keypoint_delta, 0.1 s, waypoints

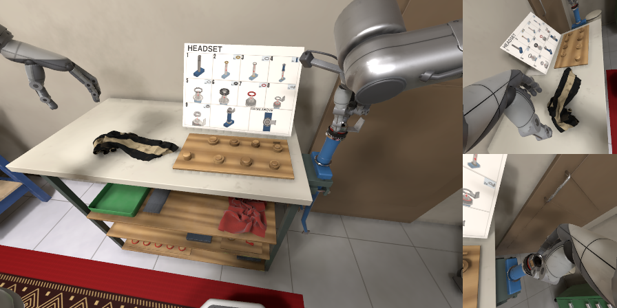R 281 241 384, 8 100 -3, 74 -4 67, 15, tips 15 28 134, 18 72 135, 7 47 74, -11 43 65. L -434 214 458, 0 100 0, -82 0 -57, 81, tips 11 -2 134, 25 -100 136, 7 -100 135, -11 -100 131. Base. Head 5 42. Camera 390, 0 67 74, 100 0 0

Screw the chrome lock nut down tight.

R499499504506499508493499474t503530490i504473489m500500497r500501496 L499500500505500503498500497t500501500i500500500m500500500r500500500 B500500500 E502498
